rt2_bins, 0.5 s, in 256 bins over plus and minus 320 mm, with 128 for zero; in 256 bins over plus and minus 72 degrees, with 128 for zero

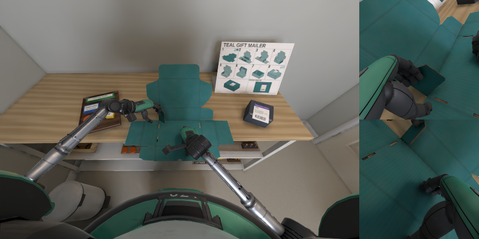R 363 -10 15, 3 1 -100, 98 21 4, 96, tips 15 -12 122, 21 106 124, 4 107 125, -13 107 122, -28 104 102. L 480 149 67, 5 -27 -96, -75 63 -22, 45, tips 15 -16 125, 21 -76 125, 4 -76 126, -12 -77 122, -28 -80 110. Base. Head 2 50. Camera 100 3 561, 60 3 -80, 4 -100 0

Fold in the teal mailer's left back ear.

0 128 128 128 128 128 128 0 128 128 128 128 128 128 128 128 128 128 128 128 128 128 128 126 157 127 119 146 131 134 128 128 128 128 128 128 128 128 128 128 128 128 128 128 128 128 128 128 128 128
